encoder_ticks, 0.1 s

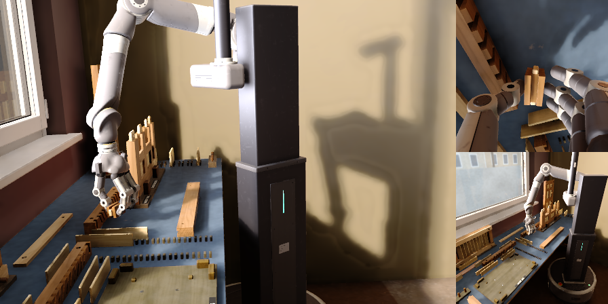R joints -78 70 17 93 -46 27 -103, 41 533 74, -3 -2 -100, -80 -60 3, 24, tips 0 -21 179, 30 38 178, 0 27 177, -30 38 178. Torso joints 980. Base. Camera -1324 981 529, 82 -53 -21, -55 -83 -4
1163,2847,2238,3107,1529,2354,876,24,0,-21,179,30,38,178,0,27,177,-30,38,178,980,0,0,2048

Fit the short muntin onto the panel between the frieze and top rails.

1207,2791,2254,3141,1548,2385,876,10,0,-9,176,30,38,178,0,10,172,-30,38,178,980,0,0,2048
